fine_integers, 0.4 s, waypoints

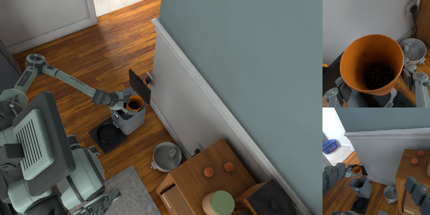R 314 -301 1001, 80 48 -37, 32 -85 -41, 116. L 589 150 558, 67 -22 -71, -45 -88 -15, 73. Camera 296 -342 1757, 31 31 -90, 84 -54 10
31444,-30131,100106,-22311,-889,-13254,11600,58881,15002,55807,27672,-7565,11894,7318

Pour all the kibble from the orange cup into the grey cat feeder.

31435,-30128,100086,-22315,-888,-13250,11598,59480,22809,49922,29214,-8696,10911,6998
